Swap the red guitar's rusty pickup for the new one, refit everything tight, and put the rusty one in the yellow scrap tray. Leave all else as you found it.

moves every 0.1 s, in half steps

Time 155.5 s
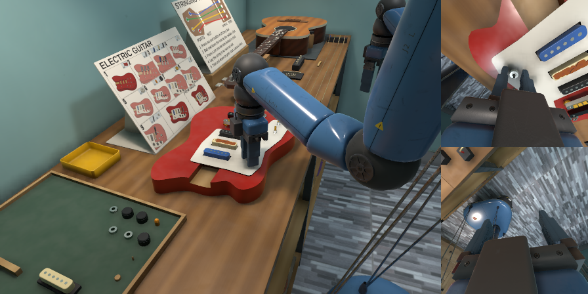C533 R613600493500600500574500567094e631563418 L508612413500600500478500598027e551563347

L500500500500602500500
L500500500500562500500
L500500500500520500500
hold
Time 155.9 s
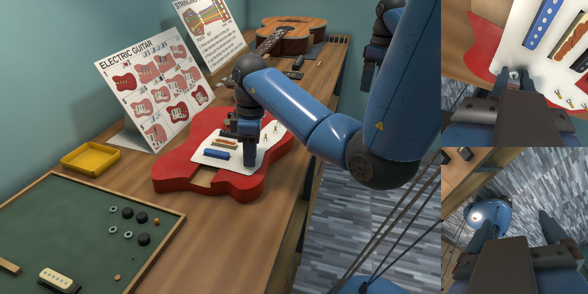C533 R613600493500600500574500567094e631563418 L508612414500600500517500599027e551563347

L500498500500500500473
hold
hold
hold
L500500500
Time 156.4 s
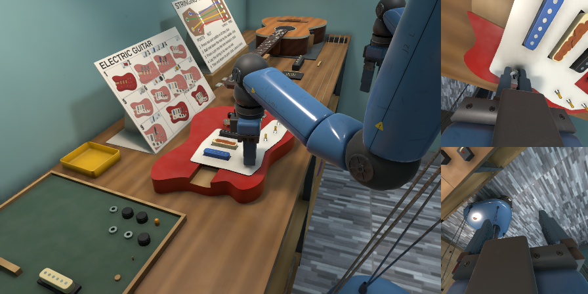C533 R613600493500600500574500567094e631563418 L508612413500600500517500599017e551563347

hold
L500500500500492500500
L500500500500454500500
L500500500500412500500
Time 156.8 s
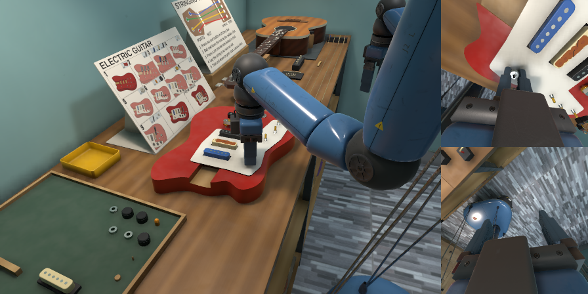C533 R613600493500600500574500567094e631563418 L508612413500600500492500600016e551563347

L500498500500394500500
L500498500500392500500
L500498500500392500500
L500498500500392500500
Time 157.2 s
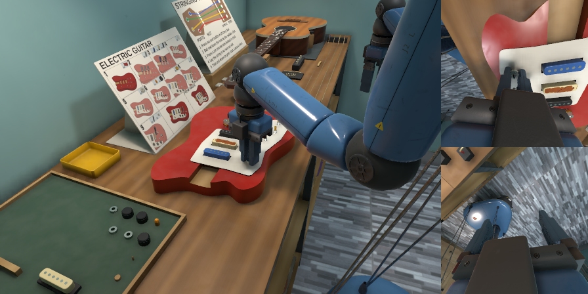C533 R613600493500600500574500567094e631563418 L508612413500600500421500561016e551563347

L500496500500390500500
L500496500500390500500
L500496500500392500500
L502498499500400500500
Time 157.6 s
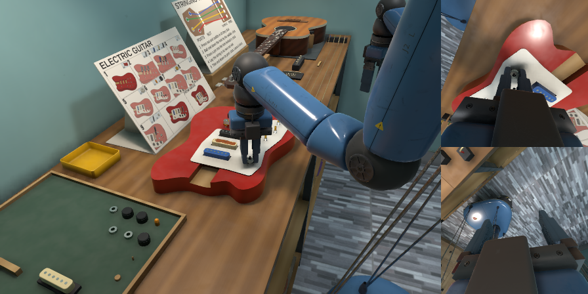C533 R613600493500600500574500567094e631563418 L508612414500600500400500493016e551563347

L502500499500438500500
L500500500500478500500
L500500500
hold
L500498500
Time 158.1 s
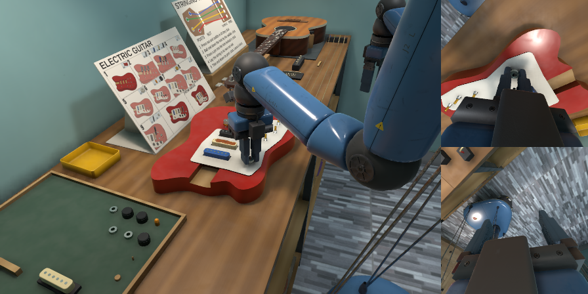C533 R613600493500600500574500567094e631563418 L508612414500600500406500465016e551563346

L500490500
L500478500
L500468500
R497500497500498500484 L497464497
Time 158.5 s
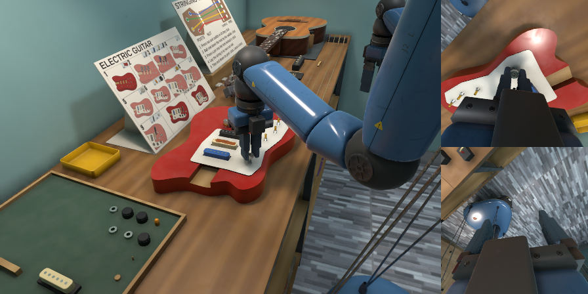C533 R613600493500600500574500567094e631563418 L508608414500600500406500465016e551563347

R478498488500496500500 L471466486500506500500
R454496478500490500500 L439472473500516500500
R429498464500474500500 L412480460500536500500
R409500453499458503500 L396490452498558501500
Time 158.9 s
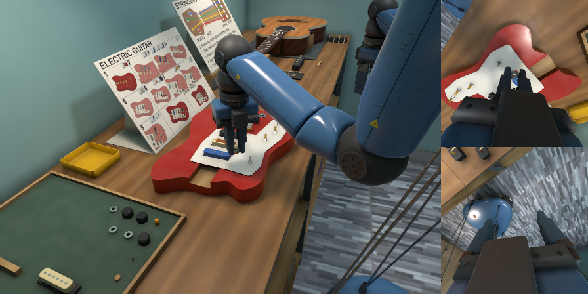C533 R604599488501600500567499575080e631563417 L496601408500600501402500479016e547562349

R402500451499446503500 L393496451498574501500
R402498451500440500500 L396498452498584501500
R402496451500436500500 L393498451501590502500
R402496451499434503500 L391500450501592502500
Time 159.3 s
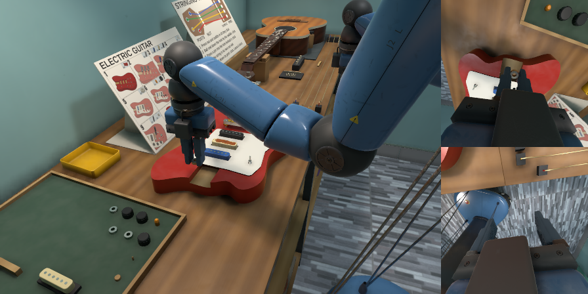C533 R582599477501600501528499596078e630563417 L473600397501600501408500540016e536560352

R402498450499434503500 L391500450499592503500
R400498450499432503500 L391500450499592503500
R400494450498432501500 L391502450501594502500
R400490450498434501500 L391506450501594502500
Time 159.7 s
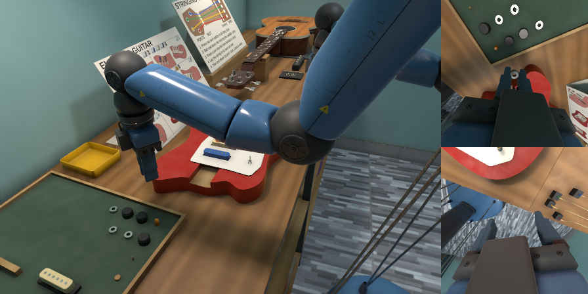C533 R560598466501600500477500597078e622563422 L449601386501600501457500590016e520555354

R399490449499434503500 L393520451499592503500
R400492450501432502500 L399536455499590503500
R403502453501438502500 L418556462499578503500
R408512455498444501500 L437574472499560503500
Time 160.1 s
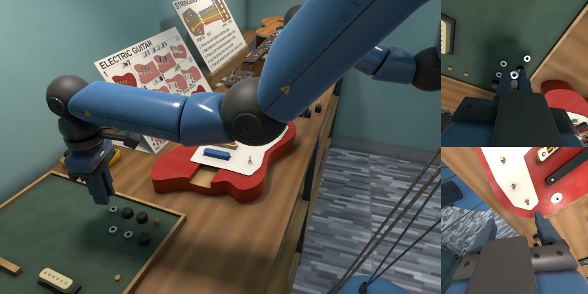C533 R538598455500600501433500575078e609560424 L427609376501600500521500598016e503545354

R432522465498458501500 L463574485501538502500
R459528480499472503500 L485560495501520502500
R482520492499486503500 L498542501
L503524501
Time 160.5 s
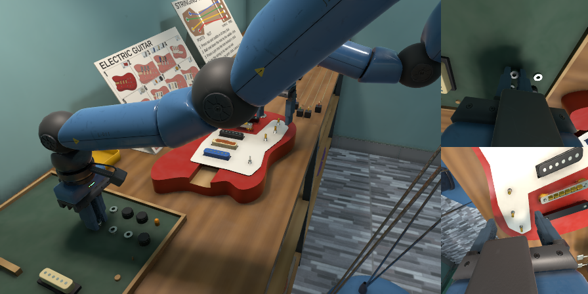C533 R528603450500600500418500557078e602558424 L422623374500600500539500592016e495538354

L503510501
R500500500
hold
hold
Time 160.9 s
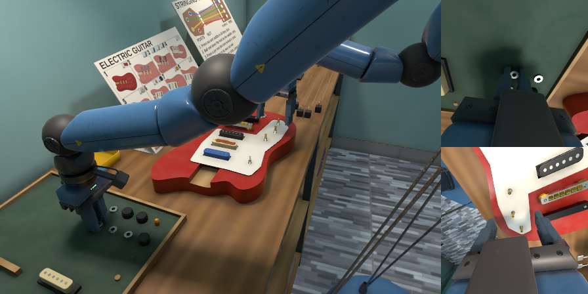C533 R528603450500600500418500557078e602558424 L422623374500600500539500592016e495538354

R500500500
hold
R501500502
hold
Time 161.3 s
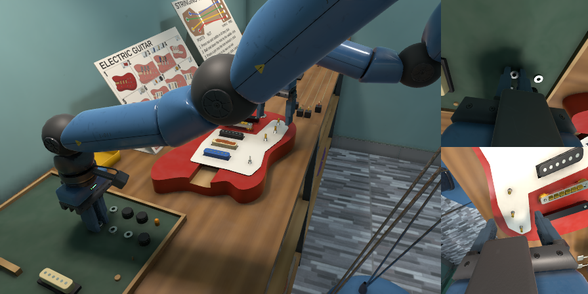C533 R528603450500600500418500557078e603558424 L422623374500600500539500592016e495538354

hold
L502504499500500500514
L502504499500500500510
hold
hold
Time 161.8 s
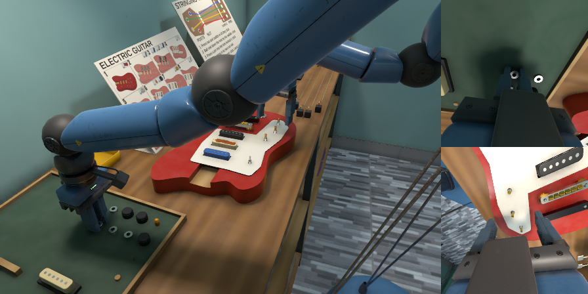C533 R528603450500600500418500557078e603558425 L422623374500600500539500592017e495538354

hold
hold
hold
hold
R501520502
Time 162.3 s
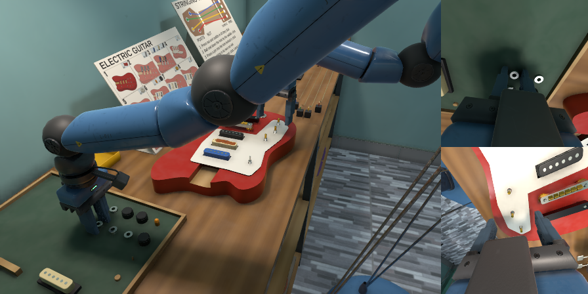C533 R528603450500600500418500557078e603558425 L422624374500600500539500592026e495538354

R501540502
R503542501
R502536499
R500528500
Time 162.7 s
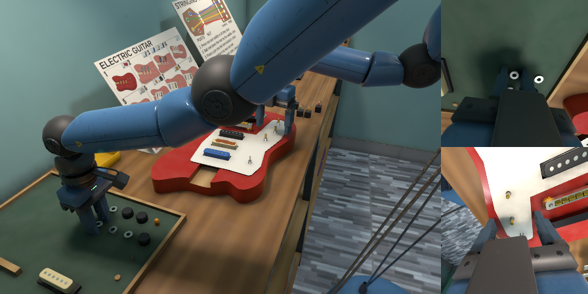C533 R528612450500600500418500557078e604558424 L422624374500600500539500592026e495538354

R500520500
hold
R500502500
hold
R500500500500500500460
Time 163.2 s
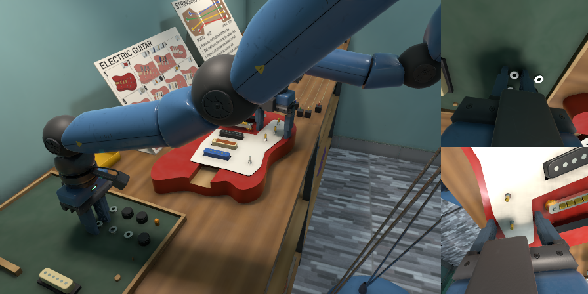C533 R528614450500600500418500557078e604558424 L422624374500600500539500592026e495538354

R500500500500500500460
R500500500500500500460
hold
R500500500500500500490
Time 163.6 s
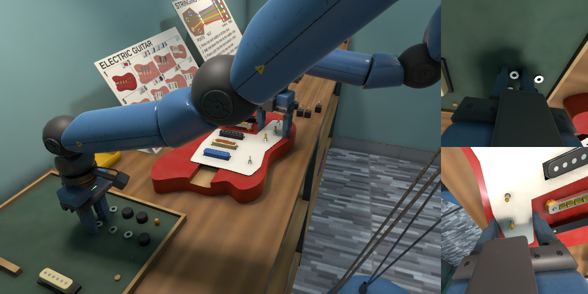C533 R528614450500600500418500557069e604558424 L422624374500600500539500592026e495538354

R500500500500500500490
R500500500500500500490
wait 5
R500492500
R500484500
R500478500
R500476500
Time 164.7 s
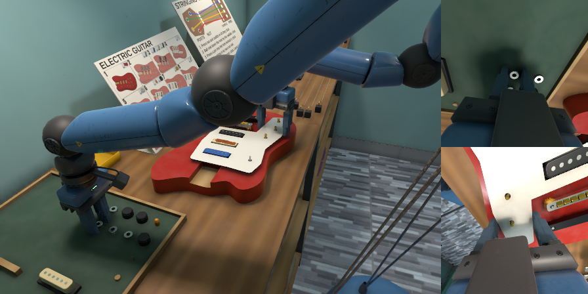C533 R528611450500600500418500557069e603558424 L422624374500600500539500592026e495538354

R500472500
R500468500
R500468500
R502472499
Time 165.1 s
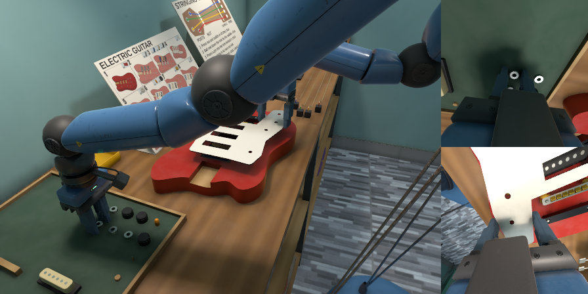C533 R528605450500600500418500557069e603558425 L422624374500600500539500592026e495538354

R500482500
hold
hold
hold
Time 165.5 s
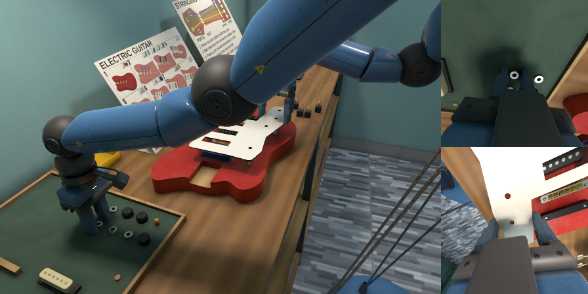C533 R528603450500600500418500557069e602558425 L422624374500600500539500592026e495538354

R509486516 L500488500
R516474534 L501474502500500500509
R525476555 L505454507
R529484570 L514436514
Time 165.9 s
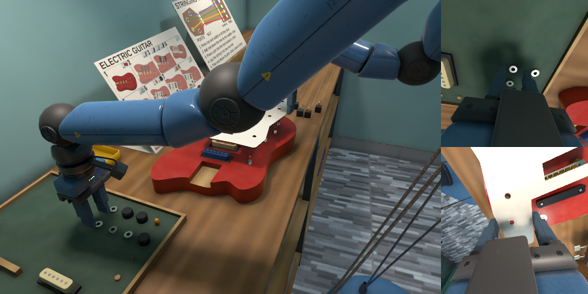C533 R532599459500600500418500557069e603558427 L423616375500600500539500592035e498541354

R534492577 L539430532
R534496579501500502500 L560434551
R534498579 L577452566
R534498577 L586472573
